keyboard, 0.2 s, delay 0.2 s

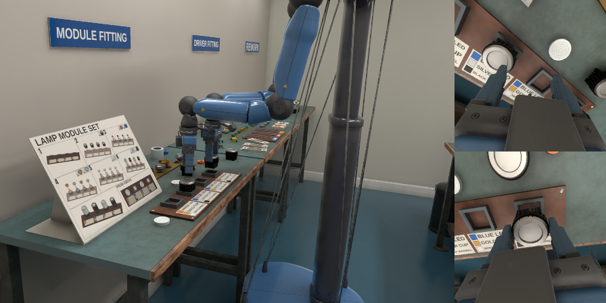R -46 426 1533, -1 100 0, 29 0 96, 59. L -128 423 1374, 0 100 -1, -20 1 98, 74. Base. Camera 1314, 1 25 97, 100 -4 0

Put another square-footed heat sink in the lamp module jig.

R> f16 x12
